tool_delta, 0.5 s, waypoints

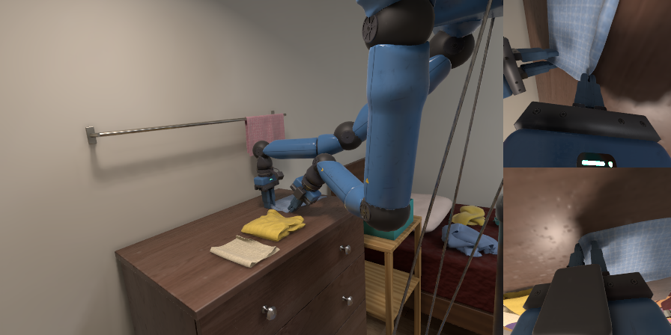R 38 355 1095, 4 100 4, 70 -6 71, 17. L 120 349 1007, -45 77 46, 54 64 -54, 2. Base. Camera 558, -2 18 98, 100 10 0

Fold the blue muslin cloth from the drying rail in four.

R500507503497500500490 L501500501500500500498
